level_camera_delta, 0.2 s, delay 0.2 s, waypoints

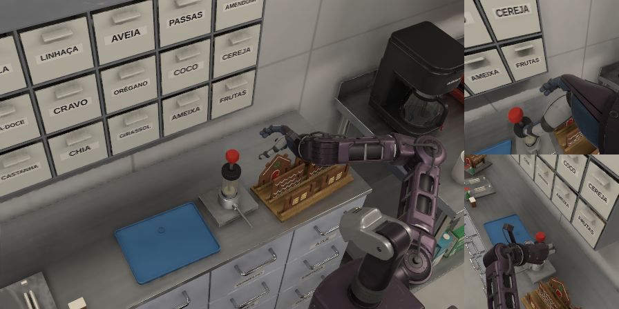R 148 1044 1006, -77 64 8, 11 0 99, 70, tips 13 -2 104, 20 80 105, 6 81 105, -8 33 56, -17 33 50. Base. Camera 1322, 5 73 68, 100 -6 0

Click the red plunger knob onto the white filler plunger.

done
